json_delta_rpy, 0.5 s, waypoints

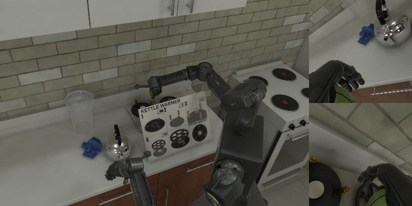R 541 -438 104, -11 -5 -99, 32 -95 2, 71, tips 15 4 124, 23 90 125, 6 90 125, -10 40 66, -22 39 60. L 491 211 131, -1 0 -100, -92 40 1, 42, tips 15 -18 124, 21 -75 126, 4 -76 125, -13 -76 122, -28 -78 109. Base. Camera 154 904 1206, 21 -75 -63, -95 -31 5

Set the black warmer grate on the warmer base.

{"right": {"position": {"x": -85.1, "y": -39.6, "z": -13.7}, "rotation": {"roll": 3.0, "pitch": -5.4, "yaw": -22.3}, "grip": 0.75, "thumb": {"thumb_x": 0.0, "thumb_y": -0.3, "thumb_z": 0.0}, "index": {"index_x": 0.0, "index_y": 0.2, "index_z": 0.0}, "middle": {"middle_x": 0.0, "middle_y": 0.2, "middle_z": 0.0}, "ring": {"ring_x": -0.1, "ring_y": -0.2, "ring_z": -0.8}, "little": {"little_x": 0.3, "little_y": 0.1, "little_z": -0.5}}, "left": {"position": {"x": 0.1, "y": 0.1, "z": -0.1}, "rotation": {"roll": 0.1, "pitch": 0.0, "yaw": 0.0}, "thumb": {"thumb_x": 0.1, "thumb_y": 0.2, "thumb_z": 0.0}, "index": {"index_x": 0.0, "index_y": -0.1, "index_z": 0.0}, "little": {"little_x": 0.1, "little_y": 0.5, "little_z": -0.1}}, "base": {"forward": -0.1, "left": 0.0, "turn_left": 0.0}}
